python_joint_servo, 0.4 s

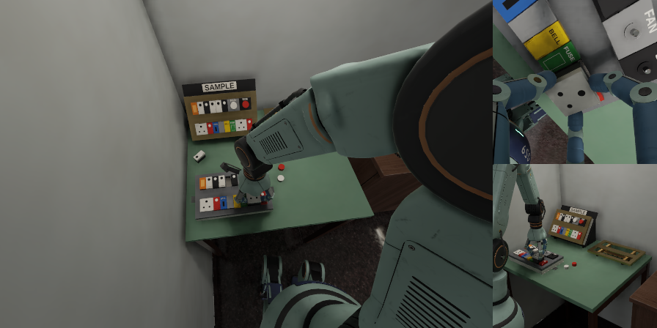R joints -37 15 127 -9 32 90, 269 229 75, -3 0 -100, 71 -71 -2, 42, tips 0 -30 146, 20 12 145, -28 17 146. Torso joints 215. Base. Camera 41 219 666, 49 7 -87, 13 -99 0
arm.servo_j([-0.651, 0.267, 2.214, -0.165, 0.554, 1.573])
arm.gripper.move(0.042)
arm.move_thumb(0.000, -0.030, 0.146)
arm.move_index(0.020, 0.012, 0.145)
arm.move_middle(-0.028, 0.017, 0.146)
torso.move(0.215)
base.move(0.000, 0.000, 0.000)

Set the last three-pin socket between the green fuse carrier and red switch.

arm.servo_j([-0.647, 0.292, 2.216, -0.172, 0.526, 1.576])
arm.gripper.move(0.027)
arm.move_thumb(0.000, -0.016, 0.140)
arm.move_index(0.005, 0.003, 0.138)
arm.move_middle(-0.010, 0.004, 0.138)
